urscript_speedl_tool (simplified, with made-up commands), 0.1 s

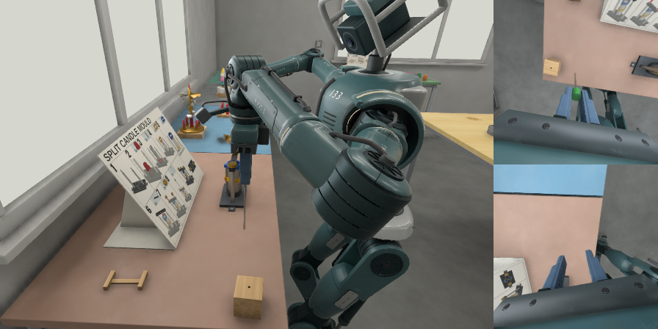R 40 385 1134, 0 100 0, 98 0 22, 38. L 3 288 536, 0 100 -1, 10 1 100, 16. Base. Camera 558, 1 44 90, 100 -2 0

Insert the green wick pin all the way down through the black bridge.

right: speedl(in_tool([0.000, 0.000, 0.000, 0.00, 0.00, 0.00]), a=5)
right: rq_move(167)
left: speedl(in_tool([0.054, 0.256, -0.028, -0.04, 0.00, 0.00]), a=5)
left: rq_move(233)
set_base([0.000, 0.000, 0.00])
